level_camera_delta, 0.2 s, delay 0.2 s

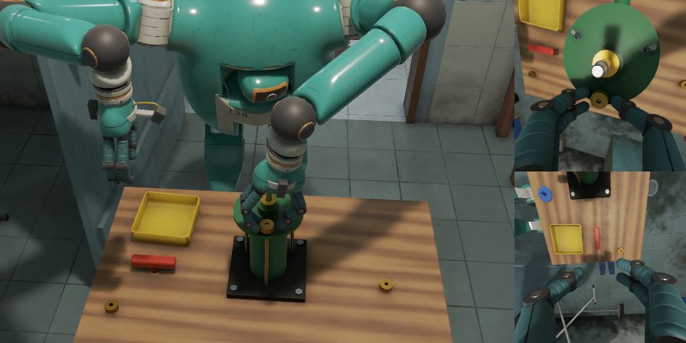R -235 745 839, 0 100 -1, -9 -1 -100, 46, tips 0 -32 146, 12 31 147, -12 31 147. L 16 844 792, -16 99 -1, 99 16 6, 30, tips 0 24 145, 12 -24 147, -12 -23 147. Base. Camera 1049, 0 67 74, 100 1 0

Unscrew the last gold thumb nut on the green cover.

R500500500500500500501t500500500i500501500m500500500 L500497497503611504502t500501501i500500500m500499500 B500500500
